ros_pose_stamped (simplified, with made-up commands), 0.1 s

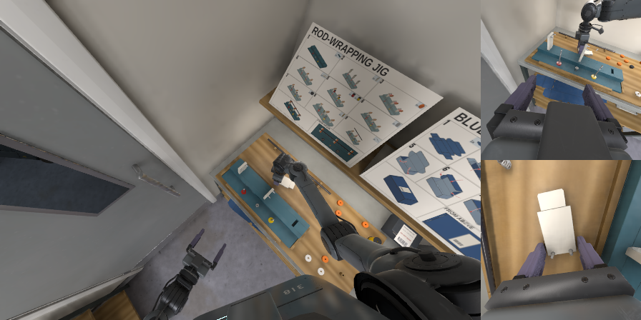R 388 -301 27, -10 -10 -99, -69 73 0, 62. L 201 104 201, 60 -68 -42, -75 -66 0, 94. Base. Camera 213 -17 957, 34 -11 -93, -31 -95 0
right_pose: {position: {x: 0.3881, y: -0.3008, z: 0.0267}, orientation: {x: 0.368, y: -0.927, z: 0.026, w: 0.065}}
right_gripper: {position: 0.0624}
left_pose: {position: {x: 0.2008, y: 0.1036, z: 0.2007}, orientation: {x: 0.767, y: -0.350, z: 0.490, w: 0.222}}
left_gripper: {position: 0.0940}
base: {forward: 0.0000, left: 0.0000, turn_left: 0.000}

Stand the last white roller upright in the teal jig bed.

right_pose: {position: {x: 0.3880, y: -0.3003, z: 0.0269}, orientation: {x: 0.369, y: -0.927, z: 0.025, w: 0.064}}
right_gripper: {position: 0.0420}
left_pose: {position: {x: 0.2008, y: 0.1040, z: 0.2007}, orientation: {x: 0.767, y: -0.350, z: 0.490, w: 0.222}}
